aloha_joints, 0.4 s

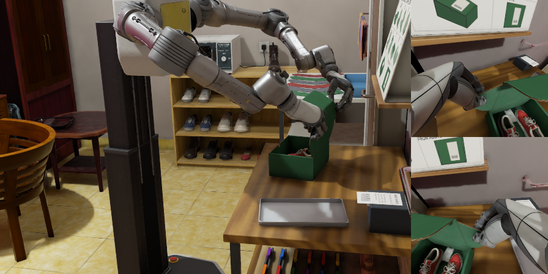R joints 66 59 -97 109 18 -27 131, 647 -104 194, -5 62 -78, 99 -8 -12, 2, tips 17 39 134, 25 58 136, 7 58 136, -11 57 131. L joints 53 65 -76 107 56 -24 80, 659 194 195, -12 -62 -78, -99 4 12, 2, tips 17 -39 135, 25 -56 136, 7 -58 135, -11 -56 132. Torso joints 900. Base. Camera 1005 -1644 673, -41 86 -30, 91 42 -5
[0.922, 1.141, -1.329, 1.861, 0.980, -0.413, 1.396, 0.01, 0.017, -0.039, 0.135, 0.025, -0.056, 0.136, 0.007, -0.058, 0.135, -0.011, -0.056, 0.132, 1.156, 1.026, -1.699, 1.895, 0.309, -0.467, 2.282, 0.02, 0.017, 0.039, 0.134, 0.025, 0.058, 0.136, 0.007, 0.058, 0.136, -0.011, 0.057, 0.131, 0.900, 0.000, 0.000, 0.000]

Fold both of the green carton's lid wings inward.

[0.754, 1.109, -1.151, 1.983, 0.656, -0.694, 1.812, 0.00, 0.018, -0.054, 0.129, 0.023, -0.048, 0.133, 0.006, -0.056, 0.134, -0.011, -0.053, 0.131, 1.120, 1.011, -1.645, 2.008, 0.331, -0.743, 2.452, 0.00, 0.018, 0.053, 0.129, 0.024, 0.051, 0.133, 0.006, 0.056, 0.134, -0.011, 0.054, 0.131, 0.900, 0.000, 0.000, 0.000]
